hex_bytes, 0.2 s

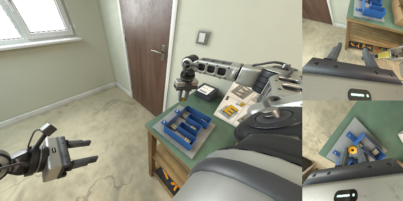R 181 398 508, 0 100 -1, 99 0 14, 24. L -216 388 195, 59 64 49, 64 0 -77, 64. Base. Head -39 39. Camera 527, 0 63 78, 100 0 0

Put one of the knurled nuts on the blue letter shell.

87C7AF9CE7FC809726FFF8008008008008008006A1800800800800800
